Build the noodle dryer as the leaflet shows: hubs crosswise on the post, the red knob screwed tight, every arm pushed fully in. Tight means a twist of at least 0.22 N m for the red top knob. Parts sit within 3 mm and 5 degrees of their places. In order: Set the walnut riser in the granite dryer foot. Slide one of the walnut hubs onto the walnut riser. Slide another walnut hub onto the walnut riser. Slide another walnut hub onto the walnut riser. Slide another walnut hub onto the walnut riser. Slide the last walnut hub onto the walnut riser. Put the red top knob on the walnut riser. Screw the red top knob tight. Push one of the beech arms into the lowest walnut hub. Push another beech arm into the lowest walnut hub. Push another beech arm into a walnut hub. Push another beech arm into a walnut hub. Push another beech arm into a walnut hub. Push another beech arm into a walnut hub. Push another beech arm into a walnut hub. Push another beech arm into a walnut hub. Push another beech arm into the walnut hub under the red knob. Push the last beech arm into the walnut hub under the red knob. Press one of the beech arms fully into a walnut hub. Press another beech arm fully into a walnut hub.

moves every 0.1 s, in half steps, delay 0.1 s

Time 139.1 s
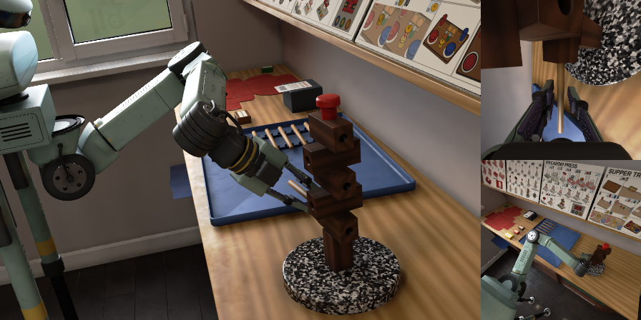C523 R519611460567571522435571473024e469563536

R498500500
R496500500500500500476
hold
hold
hold
hold
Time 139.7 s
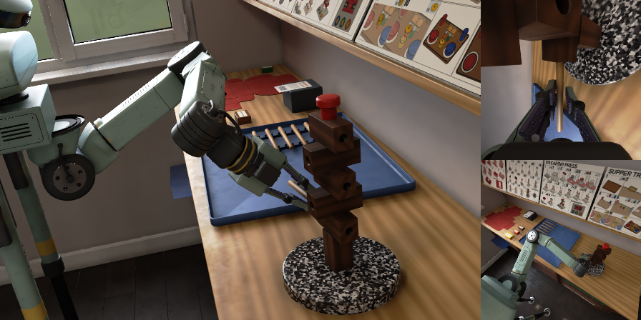C523 R519611460567571522435571473011e469563536

hold
hold
hold
hold
hold
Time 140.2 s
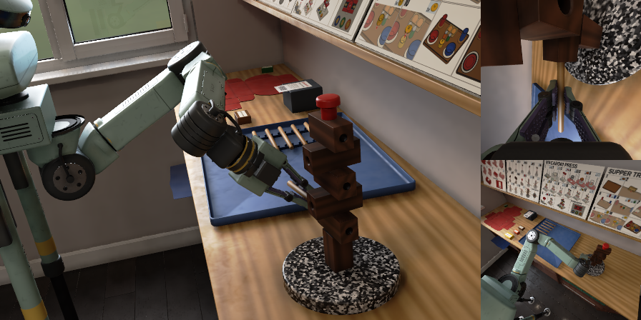C523 R519611460567571522435571472010e469563536

R500500500
hold
R502500500500500500514
hold
hold
R500500500
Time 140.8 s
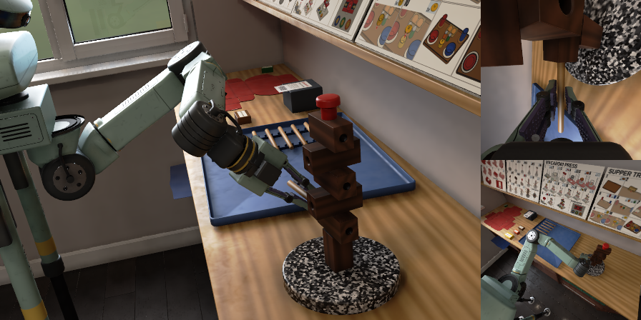C523 R519611460567571522435571472022e469563536

hold
hold
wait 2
R500500500500500500476
hold
hold
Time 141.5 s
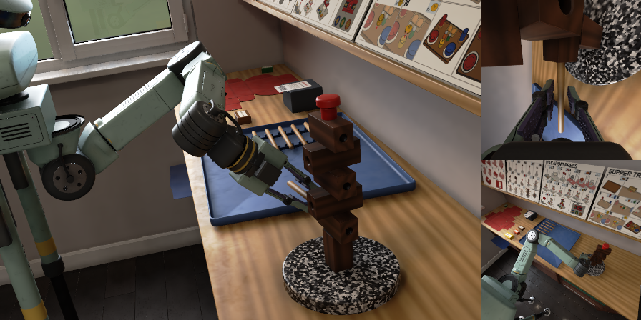C523 R519611460567571522435571472019e469563536

hold
hold
hold
hold
hold
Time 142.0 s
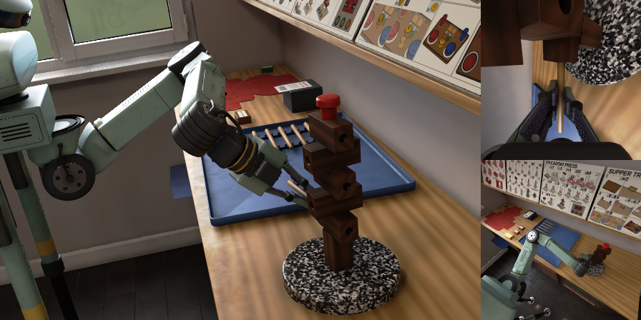C523 R519611460567571522435571472010e469563536

R500500500500502500500
R502500500500504500500
R502500500500504500500
hold
R500500500500500500514
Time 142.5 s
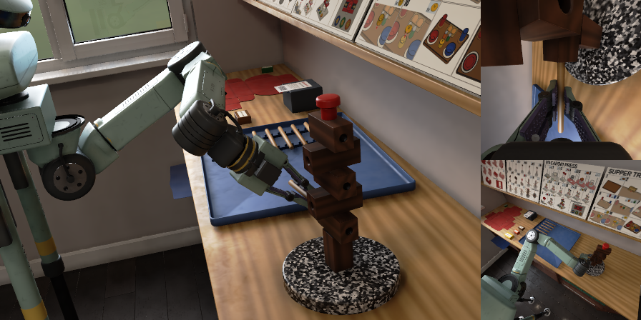C523 R519611460568571521434571474010e469563537

hold
hold
hold
hold
hold
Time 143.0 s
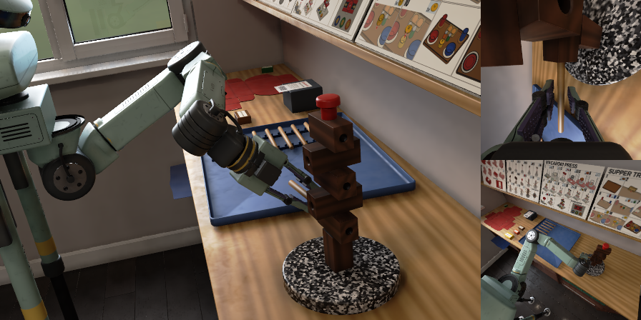C523 R519611460568571521434571474024e469563537

hold
hold
R490490496
R480480496
R474476504
R472480520500494502500
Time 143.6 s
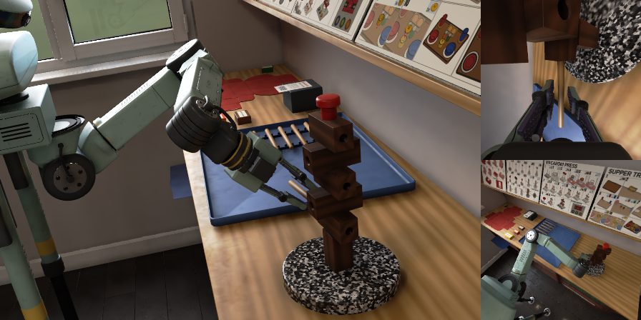C523 R515607460568571521434571474024e467561537

R468484546498482506500
R461484570494470510500e482494536
R459488594490454512500e480500546
R459494612488438516500e476500552
R459498622484430516500e469504560
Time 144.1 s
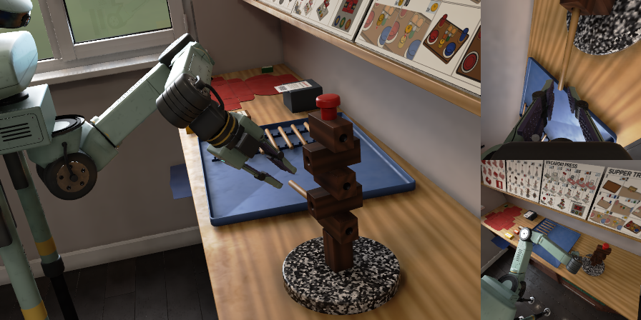C523 R505604480551578535442562447024e462560548

R461502626482424514500e463510570
R463504626480422514500
R465506624478422512500
R467508622478420508500e433508579
R467510626478416504500
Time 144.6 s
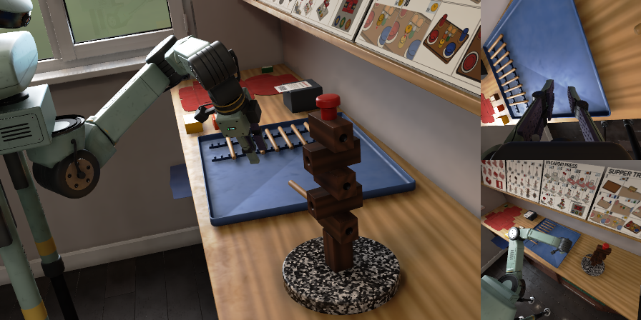C523 R494605514514590541490543410024e448563569

R469510624478416502500e403494573
R471512624476418498500e391492567
R473512620478420494500e397508561
R473516620478418492500e399524559
R475518620480418488500
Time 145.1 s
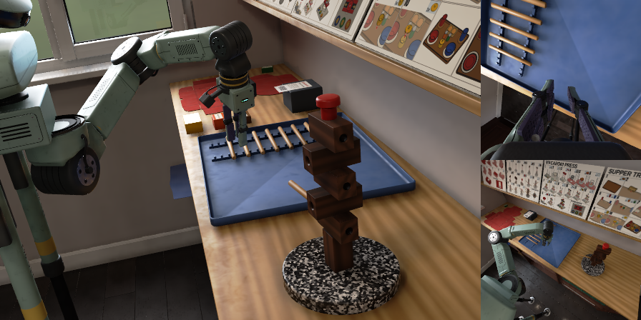C523 R486609547492597521560521423024e420565587

R475520620482418486500
R475524622484418484500
R477528616488422482500
R479534612490426482500
R481540608492432482500
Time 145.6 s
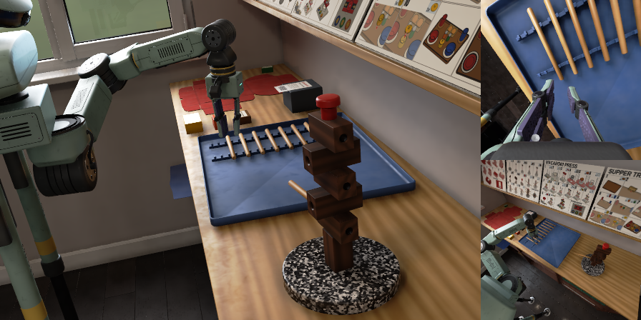C523 R479616579500600502599501484024e394575596

R485546590496448484500
R491548564500466490500
R496538536502482494500
R498526518
R500512506500498498500
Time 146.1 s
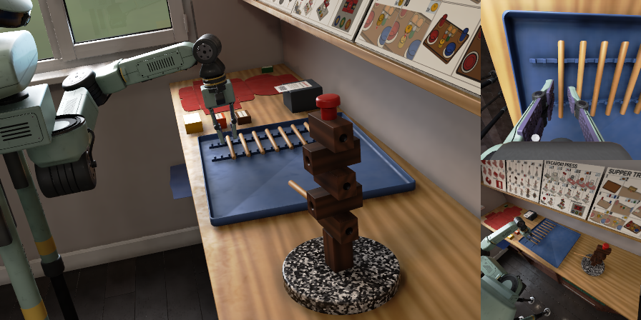C523 R477626594508600501599492513024e383582598

R500506502
hold
R500500500
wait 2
R502514500
R504526498
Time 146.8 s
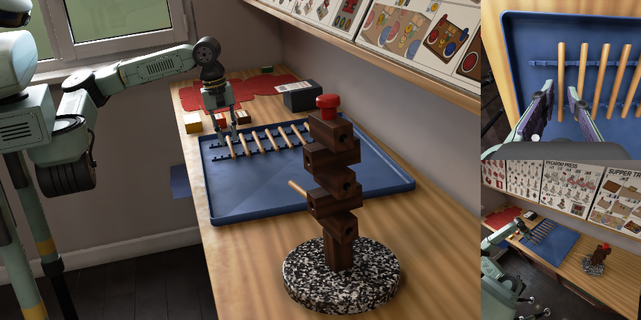C523 R477627595509600501599491514024e383583598

R504530498
R504526498
hold
R500504500
hold
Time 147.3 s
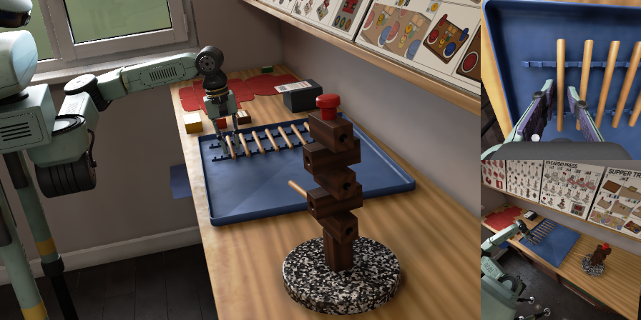C523 R478633594508600501599492514024e383586599

R500500500500502500476
hold
hold
hold
hold
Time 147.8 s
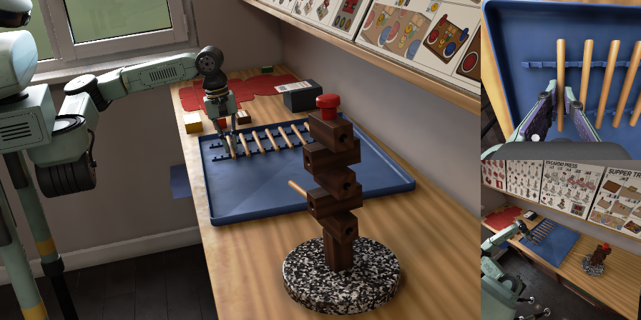C523 R478633594508600501599492513011e383586599

hold
hold
hold
hold
hold
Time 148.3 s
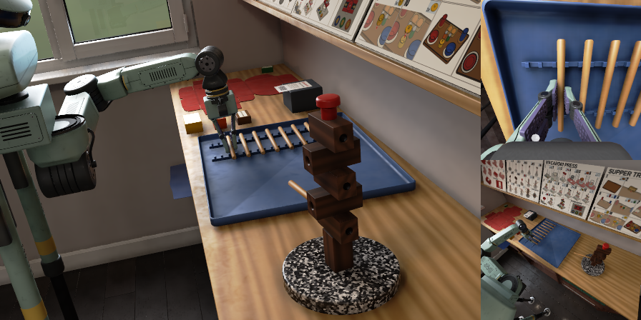C523 R478633594508600501599492513010e383586599

R500488500
R500474496
R502466478502498502500
R506466456
R511462426502500502500
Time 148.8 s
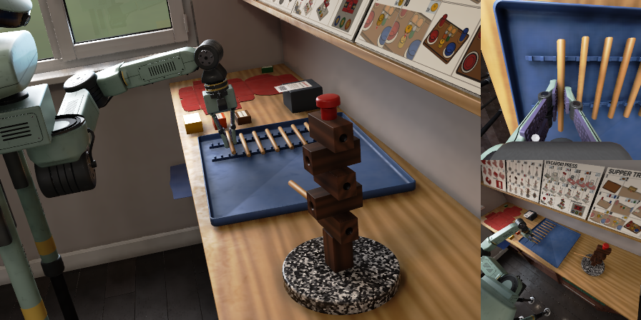C523 R478627590508600502599492514010e385582598

R515460400
R517464384502498504500
R517472376
R517476372500500502500e562452479
R517480372500500502500e570460477
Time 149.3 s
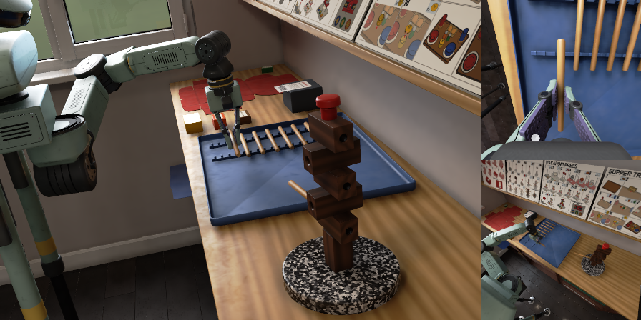C523 R483618559505600504599494514010e399570594

R519482370e588488481
R519484370500498500500e594492475
R517488372e594488467
R517488370500500498500e602494461
R519490370500500496500e600490451
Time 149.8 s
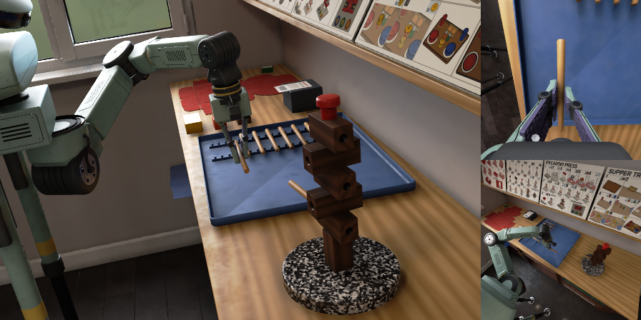C523 R488614523505600506599494515010e425566586

R519492372500498496500e604502443
R519492372498498496500e601500431
R521492370498498496500e601502421
R521492370498498494500e595504413
R521494370498498494500e581492405
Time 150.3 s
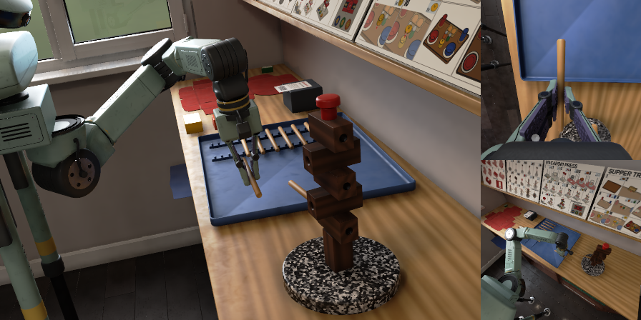C523 R494611488509599506598491517010e452565566

R523496370500496492500e573492397
R525494370500496490500e571508391
R527496372498496490500e559508389
R529496374498494492500
R533496372498494490500
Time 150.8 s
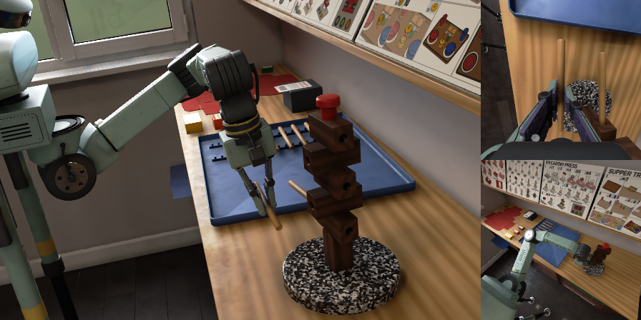C523 R501610453514599507596485522010e470564535

R539498374498494488500
R545498376498494486500
R551498378498494486500
R559498383498494484500
R567498391500492484500
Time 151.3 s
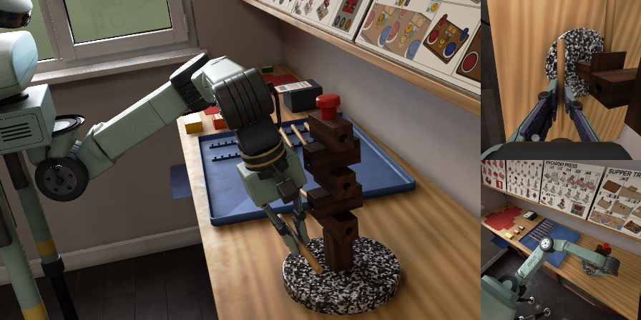C523 R513610419524597508593475528010e473565500

R579498405502494484500
R589500423502496484500
R590500453502496484500
R584500483502498486500
R560498507502500490500
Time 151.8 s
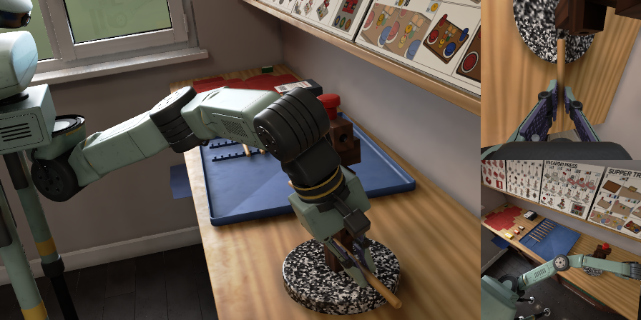C523 R534610402533593512588464531010e466572469

R538500516
R520500514
R510500510500500498500
hold
R502498502
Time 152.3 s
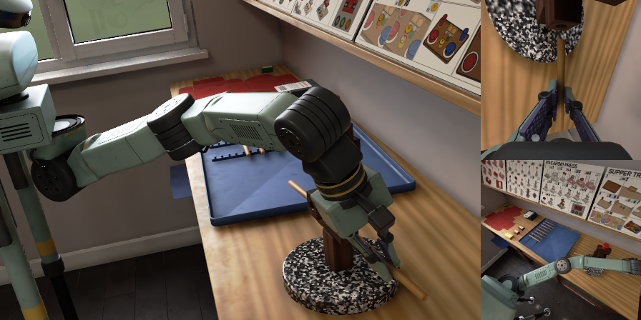C523 R539610404536592513587462531010e467573469

hold
hold
hold
R498500504
R496500508
R496500512
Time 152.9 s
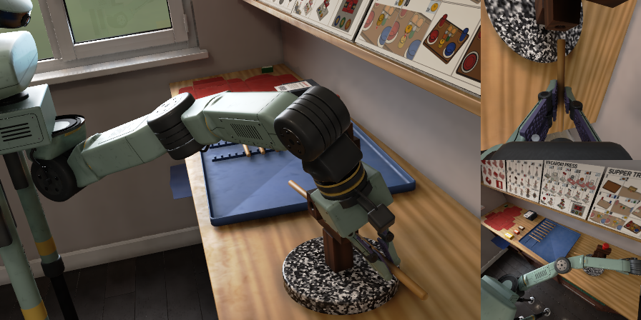C523 R539610405536592513587462531010e467572471

R496500510
R496500510
R496500510502500502500
R496500512
R496502512
